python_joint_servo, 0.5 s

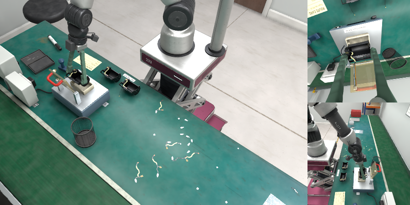R joints 60 30 36 128 -37 15 4, 447 -204 136, 27 -1 -96, 0 100 -1, 76. Torso joints 174. Camera 884 546 982, -49 -38 -78, -64 77 2
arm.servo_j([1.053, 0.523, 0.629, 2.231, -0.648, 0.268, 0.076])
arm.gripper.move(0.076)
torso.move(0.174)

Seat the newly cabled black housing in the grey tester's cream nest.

arm.servo_j([0.946, 0.556, 0.511, 2.244, -0.702, 0.201, 0.138])
arm.gripper.move(0.070)
